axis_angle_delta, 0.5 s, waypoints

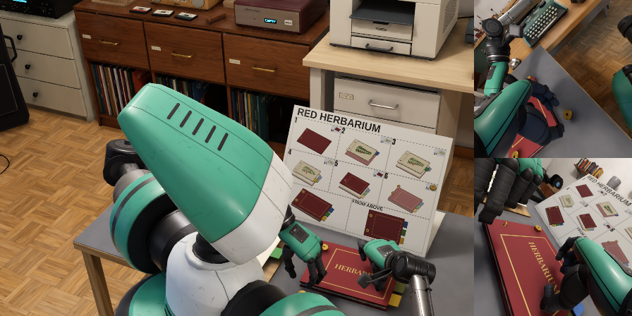R 503 100 27, 10 32 -94, 28 90 34, 30, tips 16 16 107, 16 78 108, 6 44 74, -10 40 66, -21 39 60. L 351 161 52, 0 0 -100, -33 94 0, 32, tips 15 -23 124, 24 -69 125, 6 -70 125, -10 -40 64, -22 -39 59. Base. Camera -330 -687 1131, 44 70 -56, 82 -57 -7

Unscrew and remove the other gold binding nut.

right position: 0.0 0.0 -0.6; rotation: 0.88 0.14 0.46 0.3; gripper: 3.0; thumb: 0.0 0.0 0.0; index: 0.0 0.0 0.0; middle: 0.0 0.1 0.1; ring: 0.0 0.0 -0.1; little: 0.0 0.0 -0.1
left position: 5.1 2.6 0.7; rotation: 0.00 0.00 -1.00 36.9; gripper: 3.2; thumb: 0.0 -0.1 0.0; index: -0.1 0.0 0.0; middle: 0.0 0.1 0.0; ring: 0.0 0.0 0.2; little: 0.0 0.0 0.0
base: 0.0 0.0 -0.1
